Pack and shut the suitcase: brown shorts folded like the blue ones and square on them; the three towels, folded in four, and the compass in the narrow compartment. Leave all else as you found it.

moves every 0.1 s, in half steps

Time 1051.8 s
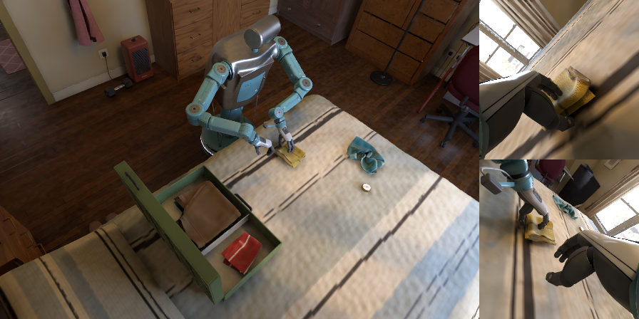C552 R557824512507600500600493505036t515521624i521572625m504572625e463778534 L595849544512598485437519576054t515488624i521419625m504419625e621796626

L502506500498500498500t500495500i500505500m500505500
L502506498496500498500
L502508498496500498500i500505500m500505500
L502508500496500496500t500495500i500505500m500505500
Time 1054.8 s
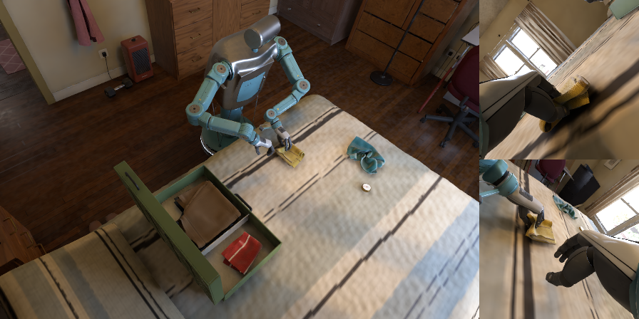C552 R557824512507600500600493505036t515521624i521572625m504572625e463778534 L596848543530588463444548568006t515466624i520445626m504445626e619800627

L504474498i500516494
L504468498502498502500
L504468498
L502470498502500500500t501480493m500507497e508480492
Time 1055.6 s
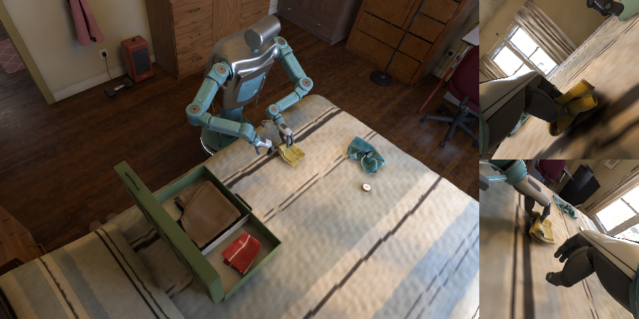C552 R557824512507600500600493505036t515521624i521572625m504572625e463778534 L597840542529589465443545569005t517467625i523446626m503447625e621795626

hold
hold
R494498502500502498500 L502490498500502500500
R488496501500504498500 L504478494502504502500
R482492501500508496500 L509464488502506502500
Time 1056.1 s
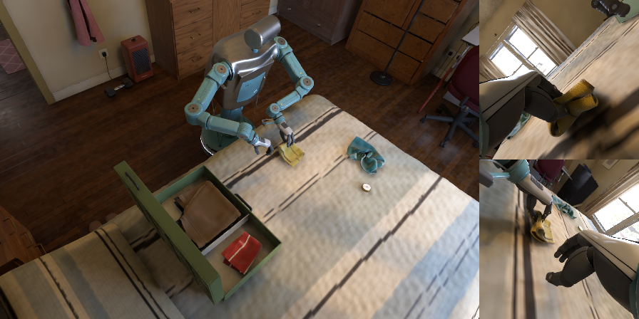C552 R555823512508600500600492503036t515521624i521572625m504572625e461778535 L597837542527590466444544570005t517467625i523446626m504447625e622794626

R478492501500510496500 L511456487502508500500
R474492503500510494500 L511454487502510500500
R474492503500508494500 L511452485502510502500e518466501
R474490503500508494500 L511452485502510502500e518464501
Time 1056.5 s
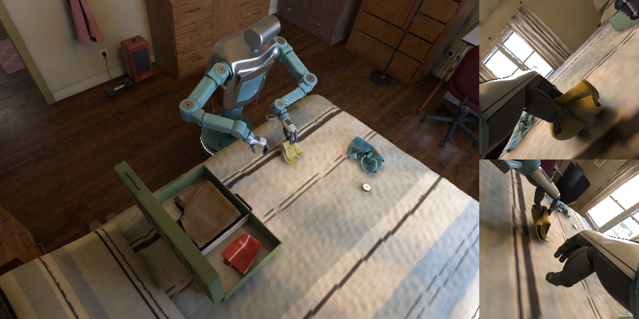C552 R550821512513599499599487496036t515521624i521572625m504572625e455776538 L600827538525590465448543574005t517467625i523446626m504447625e626788626

R476490503500510496500 L509452486500510502500e516468503
R476490505500508496500 L504452492500510502500e514472503
R474488503500506496500 L500450496502510500500e514472503
R472488501500506494500 L498450496502510500500e512470501
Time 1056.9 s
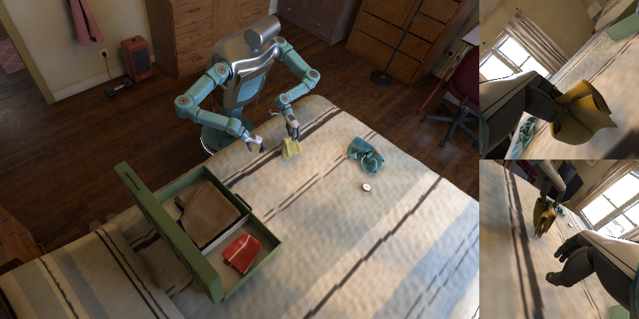C552 R545818513516599498598484490036t515521624i521572625m504572625e448773541 L600816537521591464454542578005t517467625i523446626m504447625e629782627

R472488503498506494500 L496450496502510500500
R472488503498506496500 L496450498500510500500
R474488503500506496500 L496450498500510500500
R474488501500506494500 L496450498502510502500
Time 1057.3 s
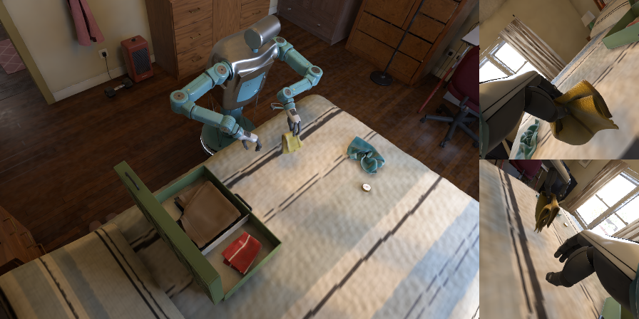C552 R539816513519598497597480486036t515521624i521572625m504572625e442769546 L599806536518591463460541582005t518467625i523446626m504448625e631776627

R474486501500508494500 L494450498502510502500
R474484503500508494500 L492452500500510500500e506468502
R476484503498508494500 L490452502500510500500
R476486503498508494500 L488452503500510500500
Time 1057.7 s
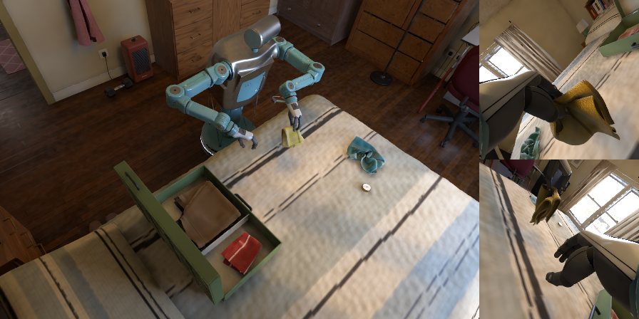C552 R534812514524597495595476480036t515521624i521572625m504572625e436765551 L597795536515592463465540585005t518467625i523447626m504448625e632770628

R478486501498508494500 L488454503500510500500
R482488501500506496500 L490460502500508500500
R486492501500504496500 L492470502500506500500
R492496500 L496484502
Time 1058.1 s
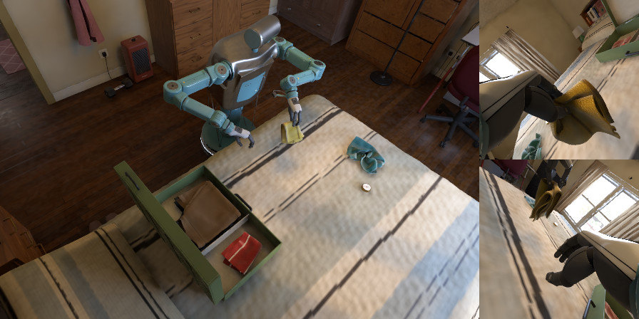C552 R531810514527596493593473477036t515521624i521572625m504572625e433761555 L595788537513592462470540586005t518467625i523447626m504448625e633766628

hold
hold
hold
hold
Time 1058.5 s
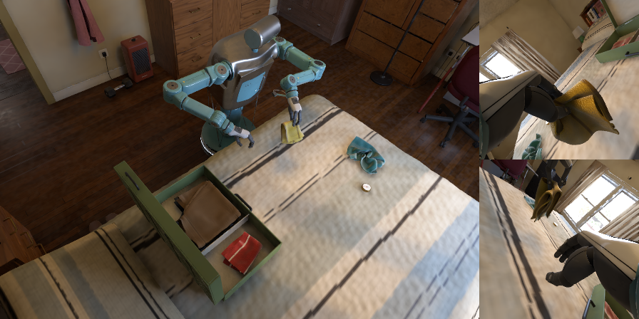C552 R530810514527596493593472477036t515521624i521572625m504572625e432761555 L595788537513591462470540586005t518467625i523447626m504448625e633765628

hold
hold
R496498504502506504500 L500496500
R492496506504514506500 L500492498
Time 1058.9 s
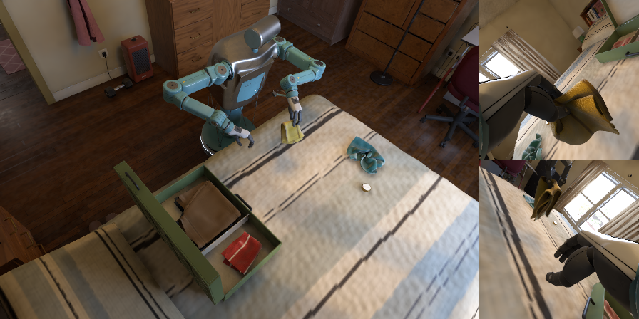C552 R530810514526596493593473475036t515521624i521572625m504572625e432761555 L595788537513592462470540586005t518467625i523447626m504448625e633765628

R488494507505520510500 L500488500
R486492507507524512500 L498488500
R486492507509526514500 L500488500
R486492507509526514500 L500486500
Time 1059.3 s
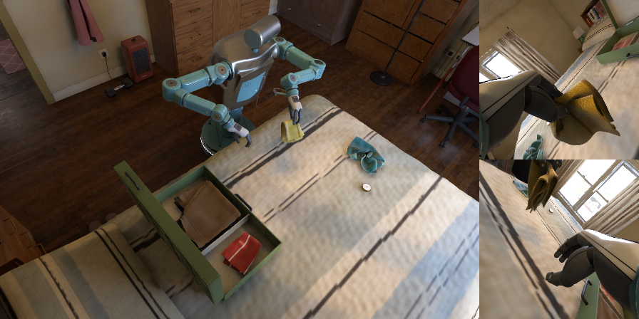C552 R526808516515599495589485456036t515521624i521572625m504572625e431759557 L595785537513591462470540586005t518467625i523447626m504448625e633764628

R486492507507528512500 L500486500e502486502
R486490507507528512500 L500486500
R486490507507526514500 L500486500
R486492507509526514500 L500486500
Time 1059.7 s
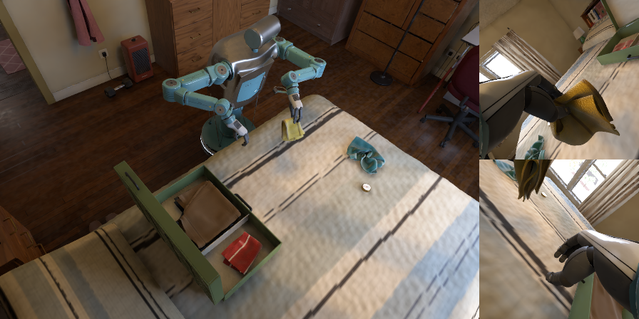C552 R523807518505600499579496439036t515521624i521572625m504572625e432759556 L595782537513592462470540586005t518467625i523447626m504448625e632762628

R484492507509528512500 L500486500
R484492507507526512500 L500486500
R488494507505522512500 L500488500
R492496504505516510500 L500492498
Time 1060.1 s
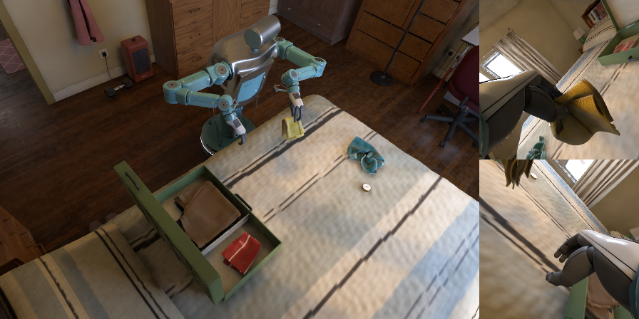C552 R520805519497600504568504427036t515521624i521572625m504572625e434761554 L595779537513591462470540586005t518467625i523447626m504448625e632760628

R496498502 L500496500
L500498500498502500500
R498500500500500500500
hold
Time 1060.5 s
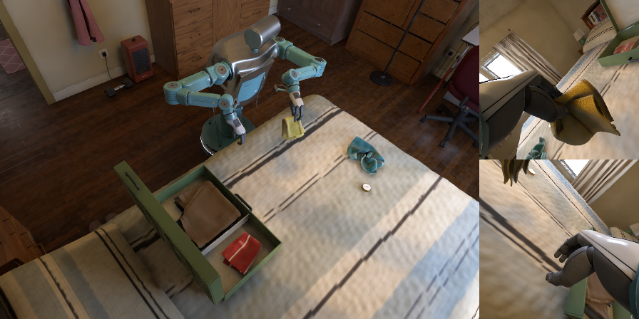C552 R519805519495600505565507425036t515521624i521572625m504572625e434761553 L595779536513591461470541586005t518467625i523447626m504448625e632760628

R500500500
hold
hold
L502500502
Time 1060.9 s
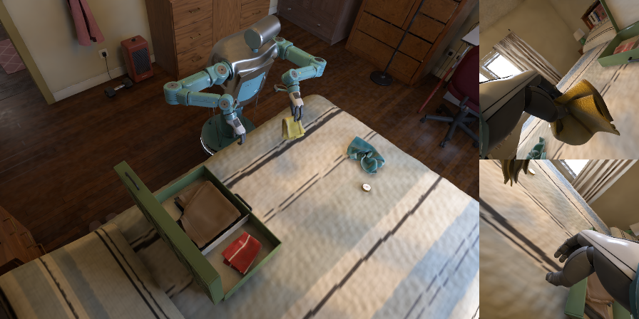C552 R519805519495600505565507425036t515521624i521572625m504572625e434761553 L595779536513591461471541586005t518467625i523446626m504448625e632760628

B500499500
L504500504 B500498499
L506500506 B501497498
L508500506500498500500 B501497498
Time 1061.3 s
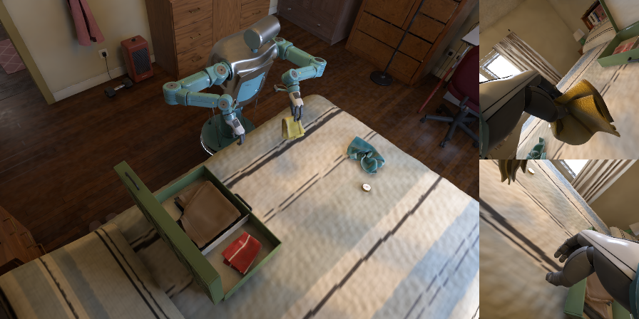C552 R518805519495600505565507424036t515521624i521572625m504572625e433761553 L595779536513591461471541586005t518467625i523446626m504448625e633760628

L510500508 B501496498
L509500510 B500496498
L511500511 B500495498
L513500513 B501494497
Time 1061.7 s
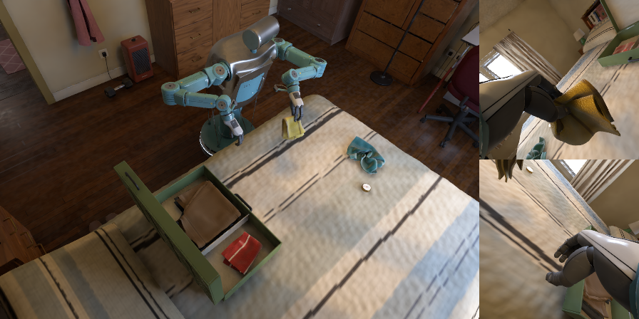C552 R515805517495600505565507424036t515521624i521572625m504572625e431761552 L595779537513591461471541586005t518467625i523446626m504448625e633761627

L515500515502498500500 B501493497
L515500515 B501493496
L517498517500498500500 B501493496
L519498519e515492519 B502492496
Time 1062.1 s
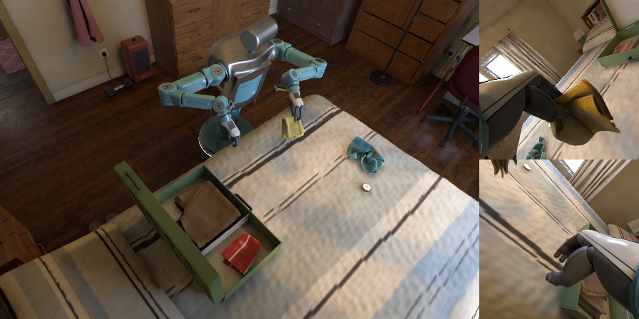C552 R512805515495600505564507423036t515521624i521572625m504572625e428761550 L595779537513591461470541586005t518467625i523447626m504448625e633761627

L521500519500498500500 B502491496
L521500521 B502490495
L523502523500498500500 B501490494
L525500523 B501489494
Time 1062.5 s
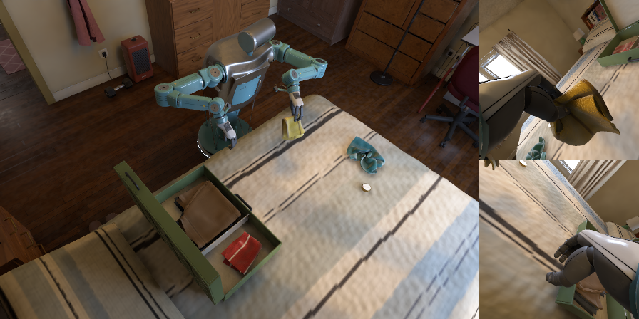C552 R506805511496600505563507422036t515521624i521572625m504572625e424761548 L595779537513591461471541586005t518467625i523447626m504448625e634761626

L527498525500498500500 B502488495
L527498525500496500500 B502488494
L527502527 B502488494
L529500529502498500500 B502488494
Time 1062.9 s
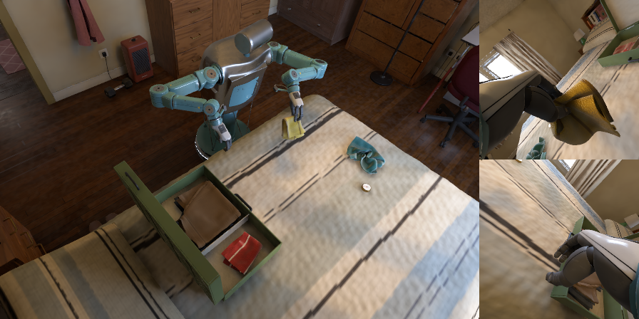C552 R501805508496600505561507421036t515521624i521572625m504572625e418761546 L595779536513591461470541586005t518467625i523447626m504448625e634762626

L531500530502498500500 B502487493
L531500530500496500500 B502486493
L531500530e520498537 B502485493
L532500532500498498500e520496539 B502485493
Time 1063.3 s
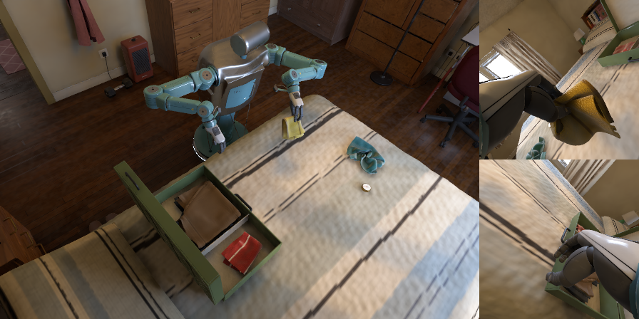C552 R492805503496600506559507420036t515521624i521572625m504572625e412761543 L595779536513591461471541586005t518467625i523447626m504448625e634762626

L534500534500498498500e520498541 B503485492
L534500534502496500500 B503485492
L536500534 B502485492
L536498536500496500500 B502485492
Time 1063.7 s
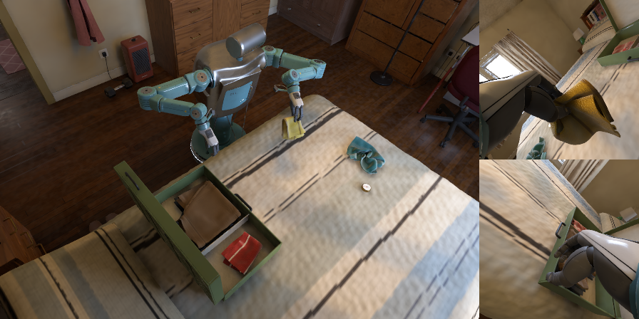C552 R484805498496600506557507418036t515521624i521572625m504572625e404761541 L595779536513591462471541587005t518467625i523447626m504448625e633763627

L536500536 B503484492
L536500534500496500500 B503483492
L536500536 B502483492
L536500538500496500500 B502483491
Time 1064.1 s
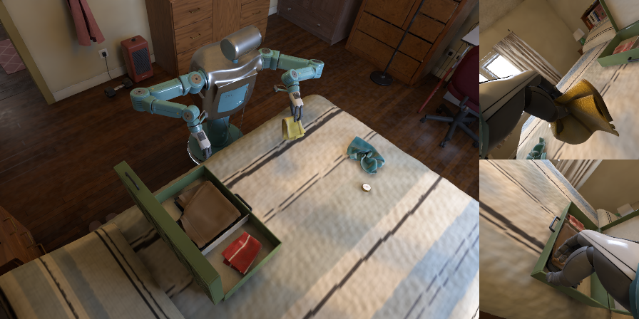C552 R475805493496600506555507417036t515521624i521572625m504572625e396761538 L595779536513591461471541586005t518467625i523447626m504448625e631764628

L538500538 B503483491
L538500536502496500500e513496557 B503483491
L540500536 B503483492
L538498540500496500500 B503483492
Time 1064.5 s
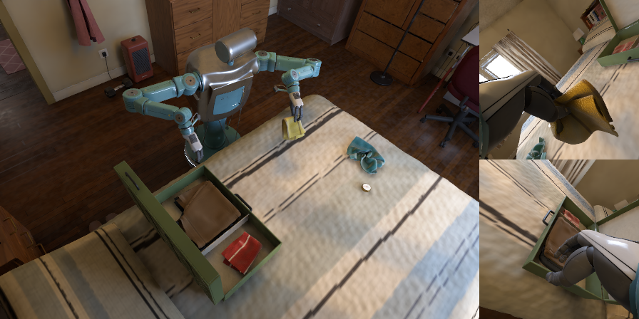C552 R467805489496600506553507416036t515521624i521572625m504572625e388761535 L595779536513591462471541587005t518467625i523447626m504448625e627764631

L538500538 B502483491
L540502538500496500500 B502483491
L538498538500496500500 B503483491
L540500538 B503483492
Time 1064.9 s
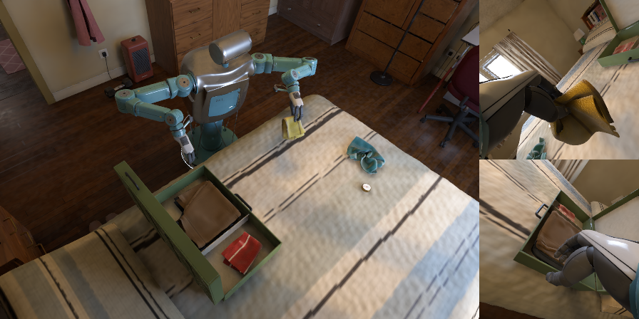C552 R456805484496600506551507414036t515521624i521572625m504572625e379761533 L595779536513591461471541586005t518467625i523447626m504448625e622764634

L538502536502498500500 B503483492
L538500538500496500500 B502483491
L538498538500496500500 B502483491
L538500536500496500500 B503483492
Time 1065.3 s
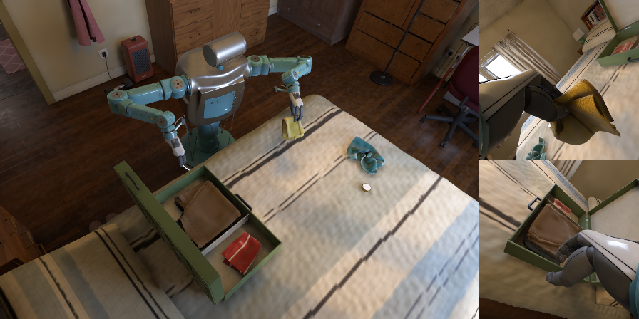C552 R446805480497600506549507413036t515521624i521572625m504572625e371761531 L595779536513591461471541587005t518467625i523447626m504448625e616765638

L536500536500496500500 B503484492
L536500536 B503484492
L536498536500498500500 B502484492
L536500534500496500500 B502484492
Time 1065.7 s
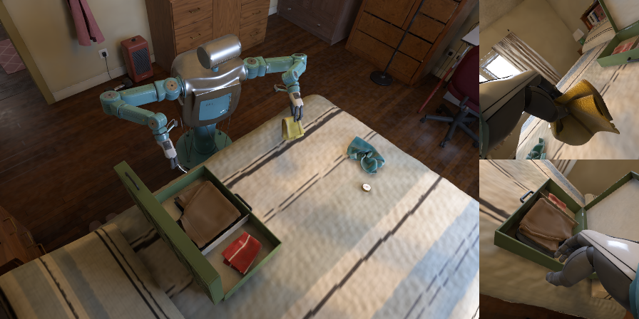C552 R438805477497600506547507412036t515521624i521572625m504572625e363761529 L595779536513591461471541587005t518467625i523447626m504448625e608764642

L534500534 B502485492
L534500534500496500500 B503485492
L534500532 B503485492
L533500530500498500500 B502486493
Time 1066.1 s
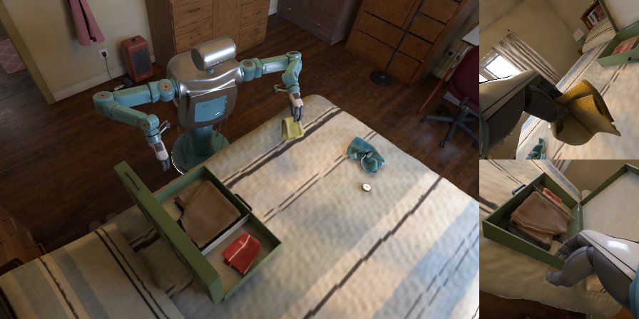C552 R428805473497600506544507411036t515521624i521572625m504572625e355761527 L595779535513591461471541587005t518467625i523447626m504448625e600763644

L530500532500498500500 B502486493
L532500532500496500500 B502486493
L531500528 B502487493
L529500527500498500500 B502488494
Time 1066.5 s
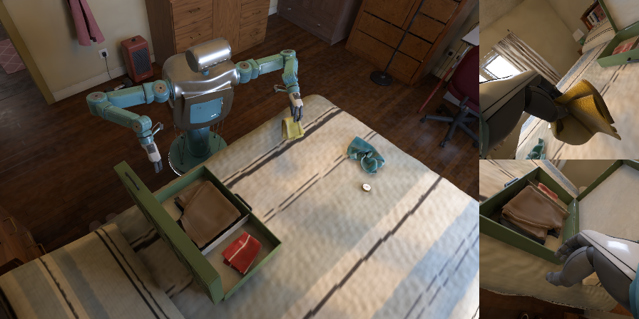C552 R420805470497600506542507410036t515521624i521572625m504572625e348761526 L595779536513591461471541587005t518467625i523447626m504448625e592762646

L529500527500498500500e485500529 B502488494
L527500525500498500500e487506523 B502488494
L523500523500498500500e487504521 B502489494
L523498523500498500500 B502490495
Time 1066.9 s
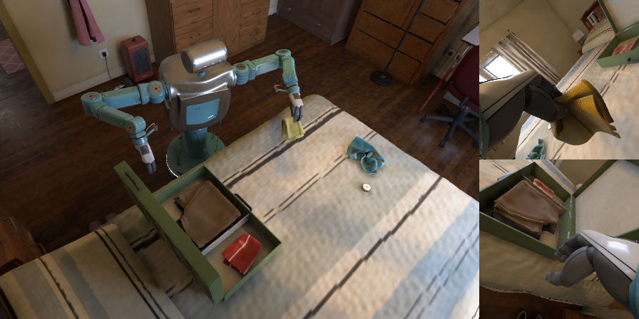C552 R413805468497600506541507409036t515521624i521572625m504572625e342761525 L594779535513591461472541587005t518467625i523447626m504448625e585762646

L523500523502498500500 B501490495
L521500521500498500500 B501490495
L519500519500498500500 B501491496
L519500517500498500500 B501492496
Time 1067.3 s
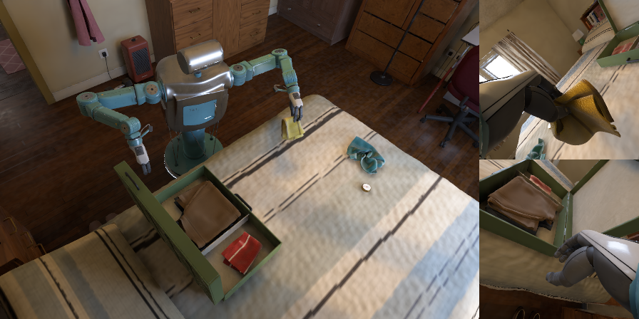C552 R408805467497600506540507408036t515521624i521572625m504572625e337761524 L594779536513591461471541587005t518467625i523447626m504448625e579762646

L519500517500498500500 B501493496
L515498515 B502493496
L513500513 B501494497
L513500511500498500500 B501494498
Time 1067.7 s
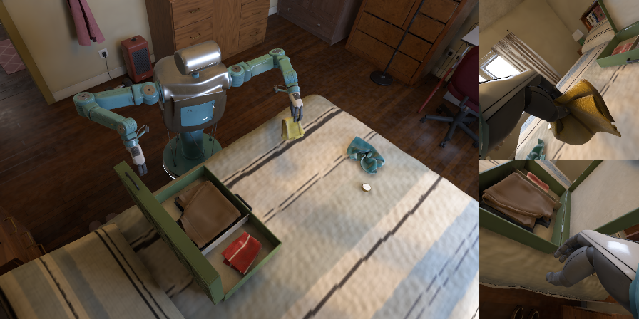C552 R404805465497600506539507408036t515521624i521572625m504572625e334761524 L594779535513591461472541587005t518467625i523447626m504448625e575762645

L511500513 B501495498
L510500508 B501496498
L508502506 B500497498
L508500508 B500497498
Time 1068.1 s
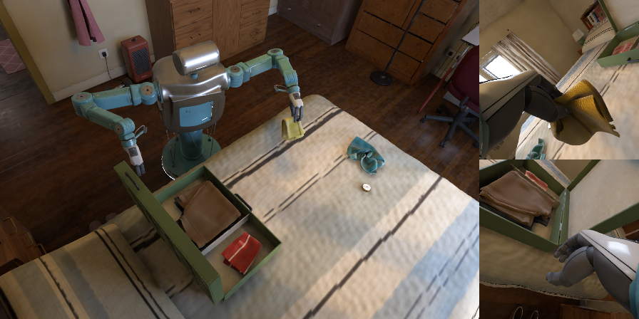C552 R401805465497600506538507408036t515521624i521572625m504572625e332761523 L595779535513591461471541587005t518467625i523447626m504448625e573762645

hold
L502500502 B501499499
hold
L502500500
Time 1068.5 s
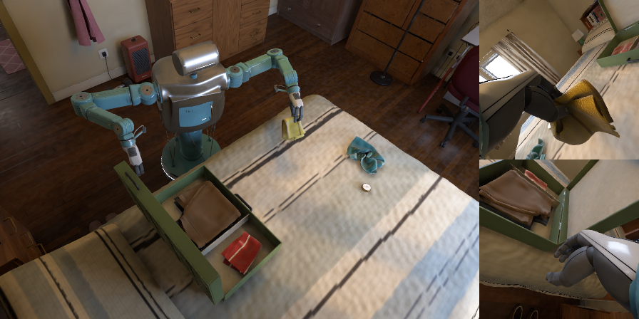C552 R401805464497600506538507408036t515521624i521572625m504572625e331761523 L595779535513591461472541587004t518467625i523447626m504448625e572762645

hold
hold
hold
hold
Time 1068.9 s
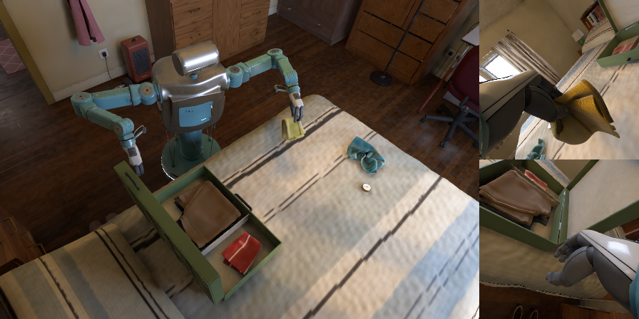C552 R401805464497600506538507408036t515521624i521572625m504572625e331761523 L595779535513591461472541587004t518467625i523447626m504448625e572762645

hold
hold
hold
hold
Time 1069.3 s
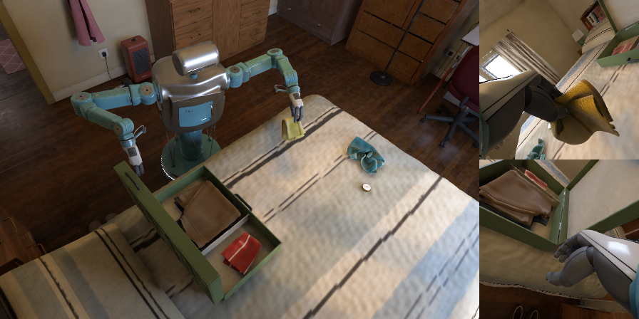C552 R401805464497600506538507408036t515521624i521572625m504572625e331761523 L595779535513591461472541587004t518467625i523447626m504448625e572762645

hold
hold
hold
hold
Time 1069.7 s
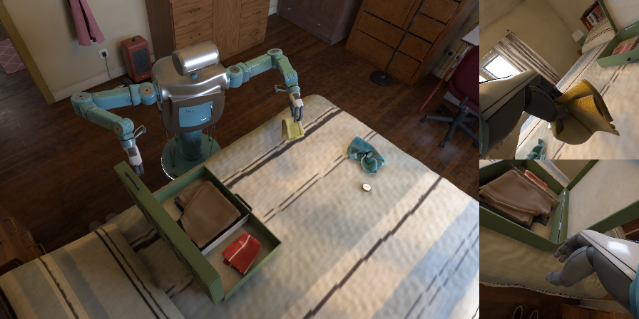C552 R401805464497600506538507408036t515521624i521572625m504572625e331761523 L595779535513591461472541587004t518467625i523447626m504448625e572762645

hold
B502496496
B506486483
B512472466
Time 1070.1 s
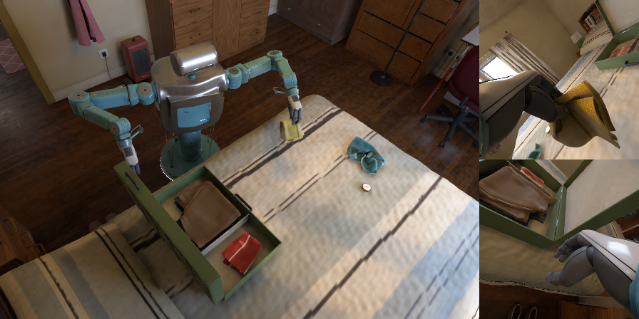C552 R393804463497600506535507406036t515521624i521572625m504572625e328761524 L590779528511591460474541588004t518467625i523447626m504448625e571762640

B517459451
B520451443
B521449441
B520453444
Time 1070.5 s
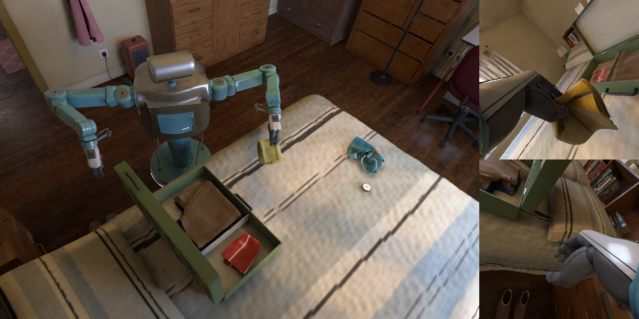C552 R352805458499600507518507402036t515521624i521572625m504572625e300761529 L556779488504591459490541591004t519467625i523447626m504448625e559762604

B516462454
B511474469
B505488486
B505494489
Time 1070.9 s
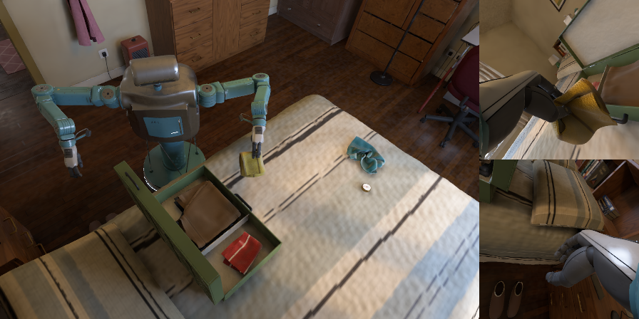C552 R332805458500600507510507401036t515521624i521572625m504572625e283761535 L538779471501591459497541591004t519467625i523447626m504449624e548762583

B513489477
B524478459
B532470445
B535466439
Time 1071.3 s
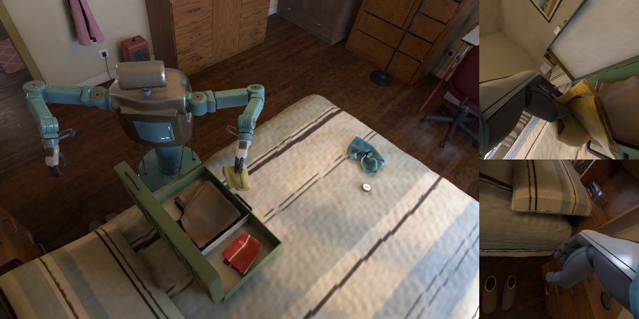C552 R307805459500600507497507400036t515521624i521572625m504572625e271761540 L513779444495591460510541591004t520467625i523447626m504449624e540762558

B534466441
B530471449
B522479462
B511489480
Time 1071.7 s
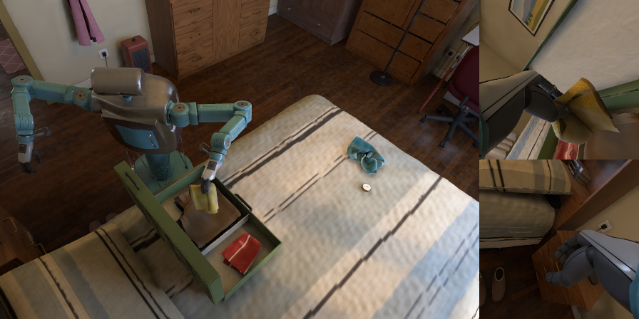C552 R281805462501600507484507402036t515521624i521572625m504572625e254761549 L484779420491591461522540589004t520467625i523447626m504449624e523762525

hold
hold
hold
hold
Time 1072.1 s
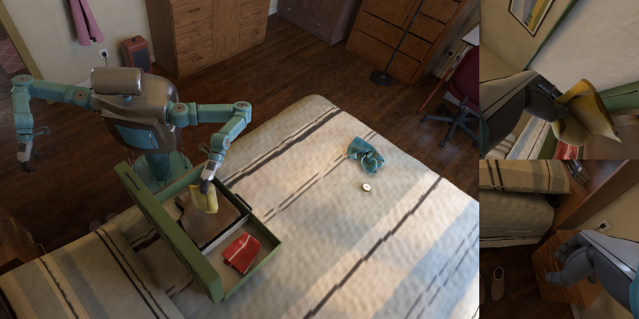C552 R280805463501600507483507402036t515521624i521572625m504572625e253761550 L483779419490591460522541589004t520467625i523447626m504449624e522762524

hold
hold
hold
hold
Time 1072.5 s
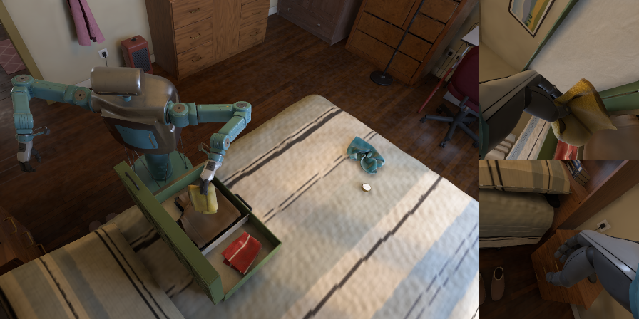C552 R280805463501600507483507402036t515521624i521572625m504572625e253761550 L482779419490591460522541589004t520467625i523447626m504449624e522762524

hold
hold
hold
hold
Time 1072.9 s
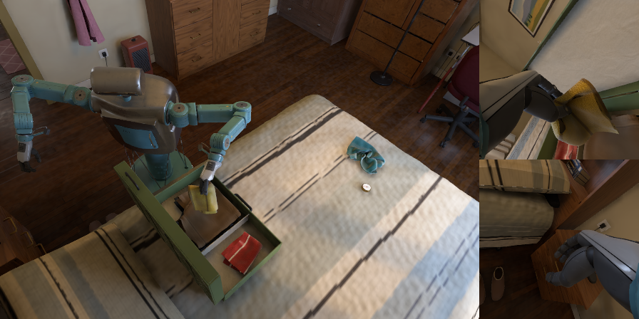C552 R280805463501600507483507402036t515521624i521572625m504572625e253761550 L482779419490591460522541589004t520467625i523447626m504449624e522762524

hold
L510500493500502498500
L523498485498504496500
L533498478498506496500
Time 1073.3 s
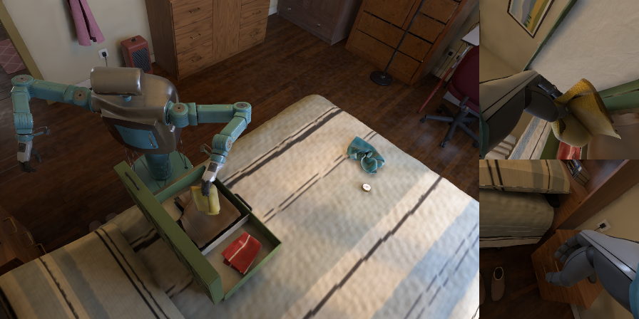C552 R280805463501600507483507402036t515521624i521572625m504572625e253761550 L485779418491591460524541588004t520467625i523447626m504449624e522762523

L541498472498508494500
L546498468498508492500
L546496468498508492500
L546496470498508494500
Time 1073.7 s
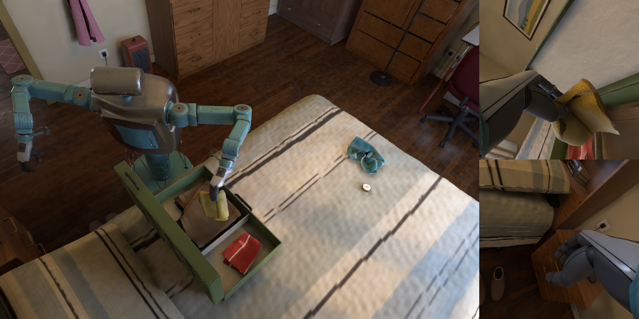C552 R280805463501600507483507402036t515521624i521572625m504572625e253761550 L495778410493591460532540586004t520467625i523447626m504449624e522762518

L546496470496508494500
L546498468496508492500
L546496468498508492500
L546496468498508492500
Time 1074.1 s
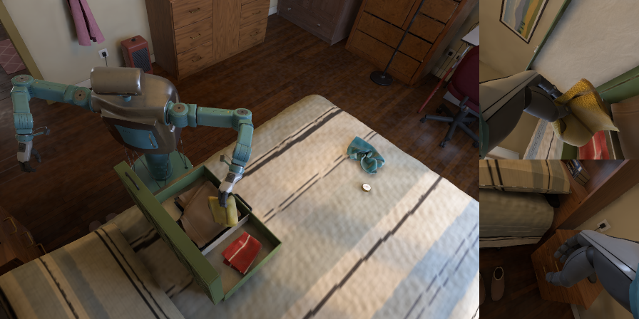C552 R280805463501600507483507402036t515521624i521572625m504572625e253761550 L505777404495591459539540583004t521467625i523447626m504449624e522762512

L548496470498508492500
L548496470498506492500
L546496468498506492500
L546498468496508492500
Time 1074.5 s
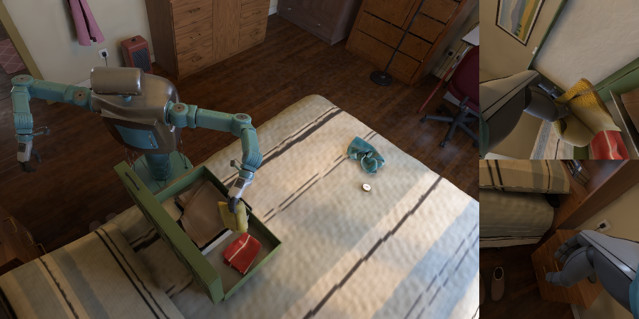C552 R280805463501600507483507402036t515521624i521572625m504572625e253761550 L515777397497591458546538580004t521467625i523447626m504449624e521763504

L544498470496508494500i497516494
L537496476498506494500
L527498481500504496500
L515500489t497478492m500505498
